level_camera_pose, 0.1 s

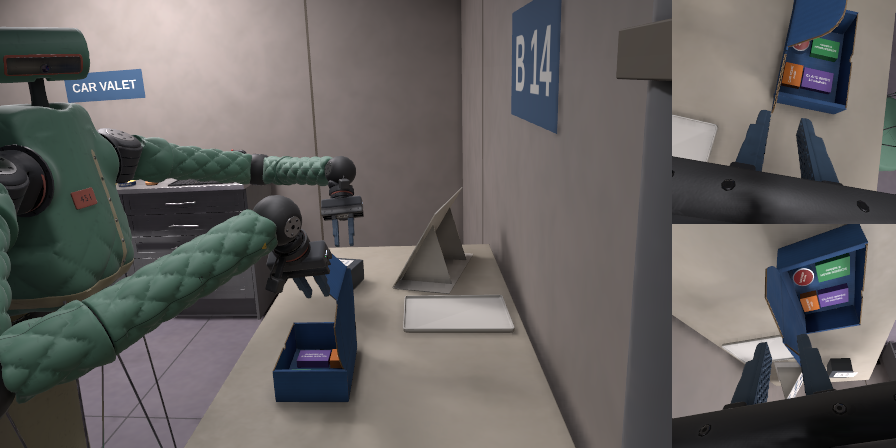R -66 405 1042, 26 83 49, -96 14 26, 27. L -6 426 1439, -1 82 -58, -99 6 11, 27. Base. Camera 1497, -2 25 97, 100 7 0
R484601511526583549404514526027 L498606610499582442401506511027 B500500500

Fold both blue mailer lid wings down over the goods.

R488608510514582556402505517030 L500610604498582443401505511030
